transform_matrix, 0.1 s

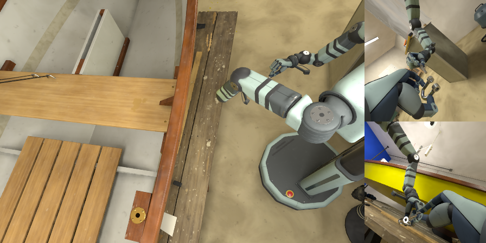R 432 -12 843, 0 91 -42, 37 39 84, 0, tips 12 33 104, 14 45 106, 5 37 56, -8 35 50. L 455 56 799, 1 -42 -91, -1 91 -42, 14, tips 14 -20 91, 14 -57 91, 6 -37 53, -9 -35 47. Camera 6 592 1917, 43 -8 -90, -55 -81 -19
right matrix: -0.928 0.372 -0.003 0.432 0.154 0.390 0.908 -0.012 0.339 0.842 -0.419 0.843; gripper: 0.000; thumb: 0.012 0.033 0.104; index: 0.014 0.045 0.106; middle: 0.005 0.037 0.056; ring: -0.008 0.035 0.050
left matrix: -1.000 -0.005 0.013 0.455 -0.010 0.909 -0.417 0.056 -0.009 -0.417 -0.909 0.799; gripper: 0.014; thumb: 0.014 -0.020 0.091; index: 0.014 -0.057 0.091; middle: 0.006 -0.037 0.053; ring: -0.009 -0.035 0.047

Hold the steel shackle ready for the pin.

right matrix: -0.929 0.370 -0.012 0.433 0.133 0.363 0.922 -0.008 0.345 0.855 -0.387 0.839; thumb: 0.012 0.038 0.102; index: 0.014 0.039 0.104; middle: 0.005 0.037 0.057
left matrix: -1.000 -0.005 0.012 0.455 -0.010 0.909 -0.417 0.056 -0.009 -0.417 -0.909 0.799; gripper: 0.000; thumb: 0.015 -0.029 0.088; index: 0.016 -0.047 0.087
